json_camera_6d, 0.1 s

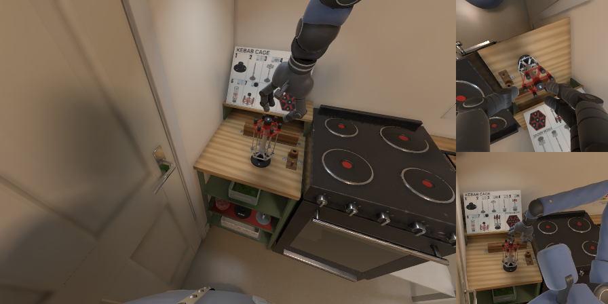R 170 -139 586, -2 39 92, -73 -64 25, 50, tips 0 -37 176, 15 35 178, -15 36 178. Base. Camera 656, 0 -70 -71
{"arm": {"position": [0.170, -0.139, 0.586], "rotation": [-0.688, 0.662, -0.298, -0.726, -0.640, 0.253], "gripper": 0.050, "thumb": [0.000, -0.037, 0.176], "index": [0.015, 0.035, 0.178], "middle": [-0.015, 0.036, 0.178]}, "base": [0.000, 0.000, 0.000]}

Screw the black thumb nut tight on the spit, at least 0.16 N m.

{"arm": {"position": [0.171, -0.137, 0.570], "rotation": [-0.690, 0.673, -0.267, -0.724, -0.656, 0.216], "gripper": 0.050, "thumb": [0.000, -0.037, 0.176], "index": [0.015, 0.036, 0.178], "middle": [-0.015, 0.036, 0.178]}, "base": [0.000, 0.000, -0.001]}
